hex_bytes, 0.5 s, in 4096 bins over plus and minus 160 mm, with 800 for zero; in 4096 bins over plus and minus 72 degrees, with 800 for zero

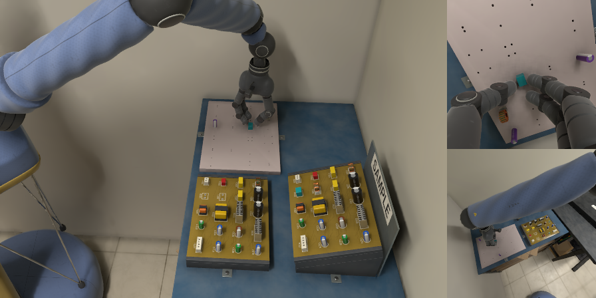R 96 891 1138, -6 100 0, -89 -5 45, 15, tips 0 -20 177, 15 18 178, -15 18 178. Base. Camera 928, 0 67 74, 100 0 0

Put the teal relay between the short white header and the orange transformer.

7FC7FC8857FD804800E55800800800800800800800800800800800800
